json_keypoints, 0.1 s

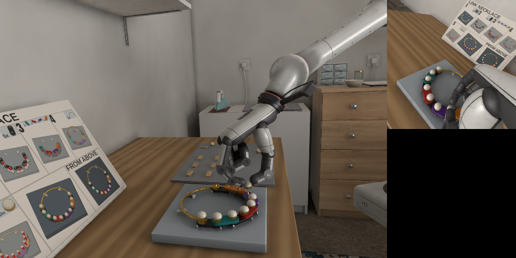R 597 49 58, 1 19 -98, 100 -6 0, 2, tips 24 49 155, 26 81 157, 9 64 88, -14 61 79, -31 60 72. Base. Camera 812 626 334, -17 -96 -22, -98 18 -6
{"arm": {"points": [595.3, 26.0, 175.5, 585.7, 50.1, 57.8, 607.8, 48.7, 57.8], "thumb": [23.9, 49.2, 154.8], "index": [26.0, 81.1, 157.0], "middle": [9.3, 64.2, 88.5], "ring": [-13.9, 60.7, 79.3], "little": [-31.1, 59.8, 72.4]}, "base": [0.0, 0.0, 0.000]}

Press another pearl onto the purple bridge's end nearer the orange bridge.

{"arm": {"points": [595.1, 25.6, 171.8, 587.4, 51.1, 54.4, 607.3, 49.8, 54.5], "thumb": [25.3, 60.1, 149.7], "index": [27.7, 71.2, 151.9], "middle": [9.4, 64.3, 88.4], "ring": [-14.2, 61.0, 78.8], "little": [-30.4, 59.2, 72.9]}, "base": [0.0, -0.2, 0.000]}
